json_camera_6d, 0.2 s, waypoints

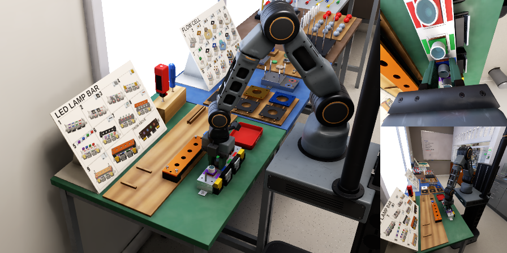R 91 119 1551, 0 83 56, 87 27 -40, 25. Base. Camera 1029, 0 -83 -56
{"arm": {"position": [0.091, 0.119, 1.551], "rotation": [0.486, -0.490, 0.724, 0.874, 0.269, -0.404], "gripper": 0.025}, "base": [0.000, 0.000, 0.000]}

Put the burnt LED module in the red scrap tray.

{"arm": {"position": [0.091, 0.101, 1.540], "rotation": [0.485, -0.489, 0.724, 0.874, 0.270, -0.403], "gripper": 0.000}, "base": [0.000, 0.000, 0.000]}
